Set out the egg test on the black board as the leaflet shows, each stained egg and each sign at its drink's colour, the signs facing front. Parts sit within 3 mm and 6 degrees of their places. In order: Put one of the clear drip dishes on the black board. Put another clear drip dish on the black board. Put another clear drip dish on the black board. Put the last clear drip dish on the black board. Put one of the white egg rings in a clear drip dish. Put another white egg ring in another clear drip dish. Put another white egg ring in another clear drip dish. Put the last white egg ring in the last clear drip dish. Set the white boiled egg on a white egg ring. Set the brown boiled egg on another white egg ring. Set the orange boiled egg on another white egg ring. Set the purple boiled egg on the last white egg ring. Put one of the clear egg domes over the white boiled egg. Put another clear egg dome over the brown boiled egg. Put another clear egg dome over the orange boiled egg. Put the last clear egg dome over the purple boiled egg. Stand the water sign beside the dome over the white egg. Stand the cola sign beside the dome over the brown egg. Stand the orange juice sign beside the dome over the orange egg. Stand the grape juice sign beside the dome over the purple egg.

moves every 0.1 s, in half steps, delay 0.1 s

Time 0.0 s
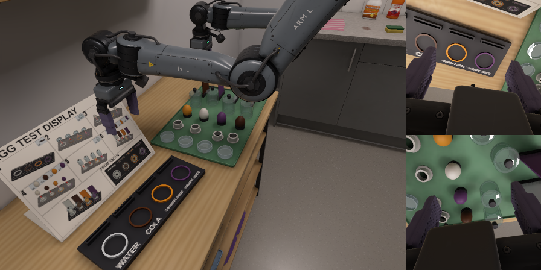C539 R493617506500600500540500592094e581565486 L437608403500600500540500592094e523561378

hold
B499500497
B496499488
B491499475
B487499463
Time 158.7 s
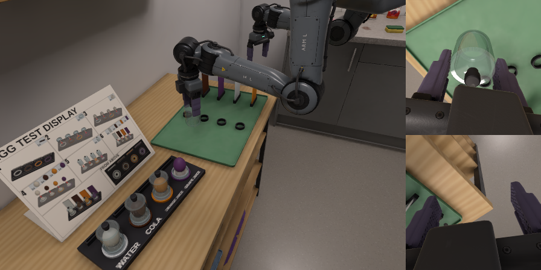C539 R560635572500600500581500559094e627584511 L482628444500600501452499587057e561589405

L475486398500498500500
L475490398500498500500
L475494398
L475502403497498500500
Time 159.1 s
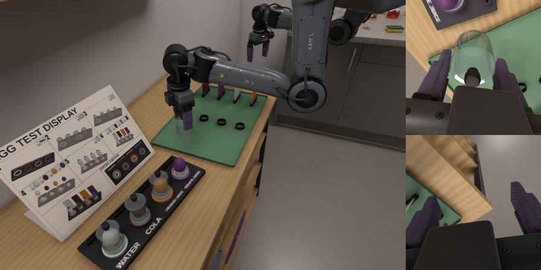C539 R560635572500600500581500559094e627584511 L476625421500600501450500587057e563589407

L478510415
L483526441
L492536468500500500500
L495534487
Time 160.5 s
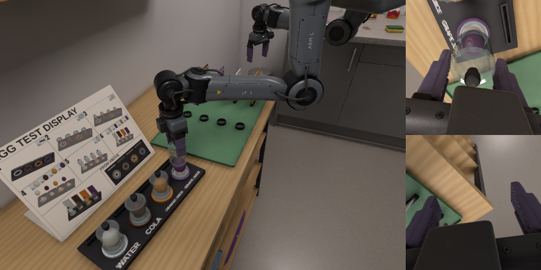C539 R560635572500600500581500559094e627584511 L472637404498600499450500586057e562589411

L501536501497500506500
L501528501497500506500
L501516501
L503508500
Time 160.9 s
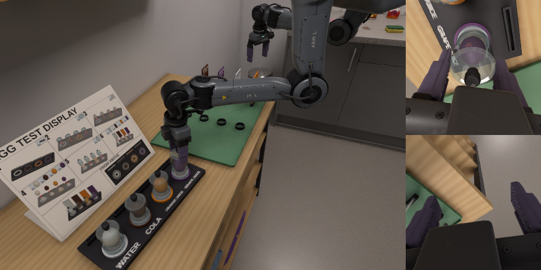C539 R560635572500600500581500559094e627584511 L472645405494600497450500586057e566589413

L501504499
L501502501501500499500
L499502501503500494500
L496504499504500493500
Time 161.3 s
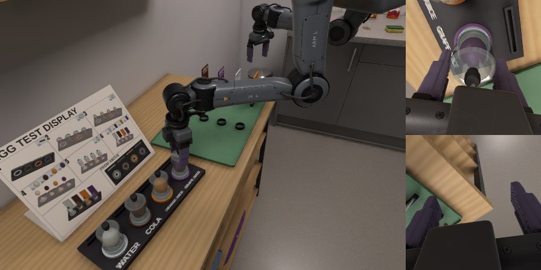C539 R560635572500600500581500559094e627584511 L473646405493600496450500586057e566589414

hold
hold
hold
L497502497501500499500
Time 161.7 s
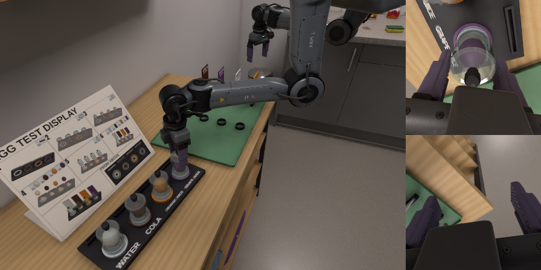C539 R560635572500600500581500559094e627584511 L472647405497600498450500586057e564589415

L497506497503500494500
L496504499
L497502500501500499511
L500502500501500499500
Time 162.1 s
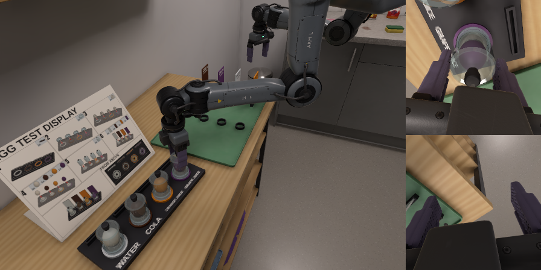C539 R560635572500600500581500559094e627584511 L472648404500600499450500586057e561590415

hold
hold
hold
hold
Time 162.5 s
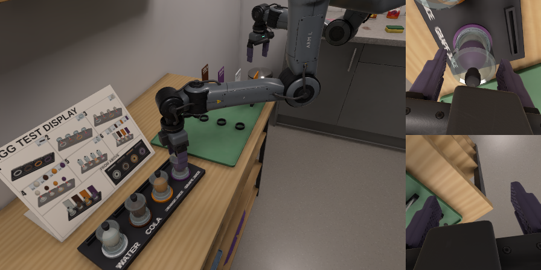C539 R560635572500600500581500559094e627584511 L472648404500600500450500586068e561590415

L500488500
L500474500
L499454499
L500438503500500500464
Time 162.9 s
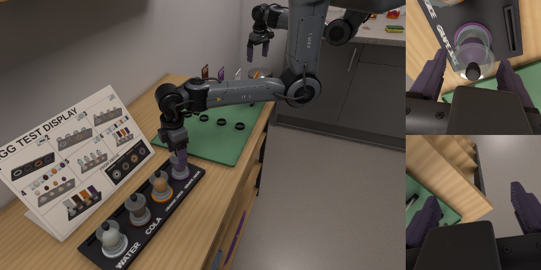C539 R560635572500600500581500559094e627584511 L472645404500600500450500586068e561590414

L504440517
L507452537
L513466566500498500500
L518476590500496500500
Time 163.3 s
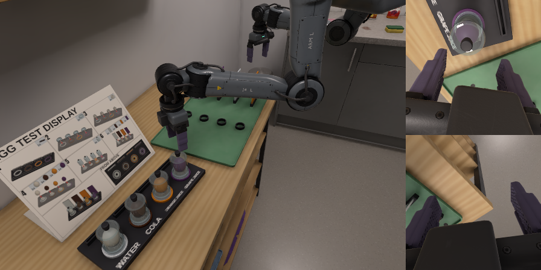C539 R560635572500600500581500559094e627584511 L473632410500600500449500586063e562589410

L524484601501492499500
L525490602501490499500
L525494602500488500500
L527496604501486501500
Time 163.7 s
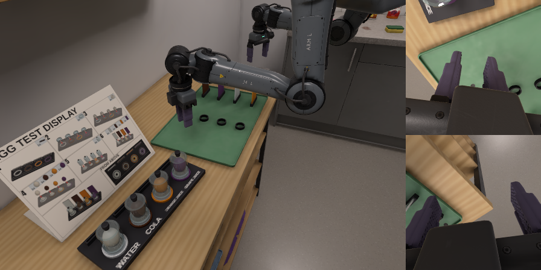C539 R560635572500600500581500559094e627584511 L478629432500600499444501583032e563589404

L530498603503484500500
L533500603503484500500
L535500603501482499500
L537500602501480499500
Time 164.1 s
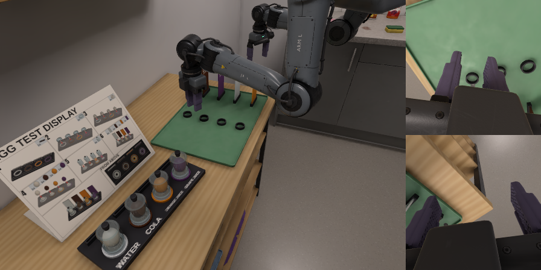C539 R560635572500600500581500559094e627584511 L486628454500600499435500576032e557589401

L537500602501480501500
L540500602501482501500
L544500600501480499500
L545498599501480499500
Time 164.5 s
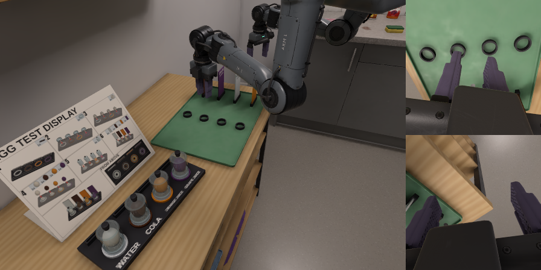C539 R560635572500600500581500559094e627584511 L494628474500600499425500567032e548589404

L548500596503482500500
L552500594503482500500
L555500594500482500500
L556498592500482500500
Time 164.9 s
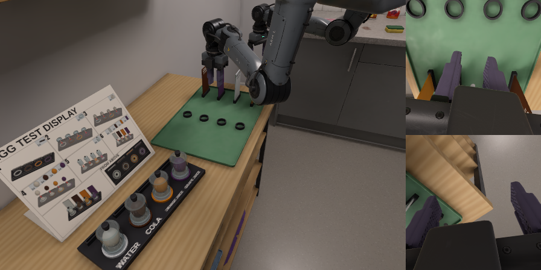C539 R560635572500600500581500559094e627584511 L506628497500600500415500553032e541590415

L559498590501484499500
L563500585501488499500
L563500582501490501500
L560500577501494501500
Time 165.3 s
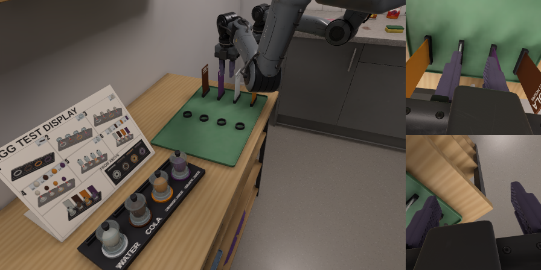C539 R560635572500600500581500559094e627584511 L520628517500600499410500544032e538588430

L554500566501496499500
L546498550
L530498533
L518500519
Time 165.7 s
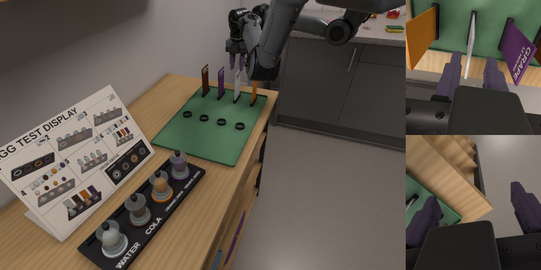C539 R560635572500600500581500559094e627584511 L531628530500600500409500541032e541585442

L509500508
hold
hold
L500512497
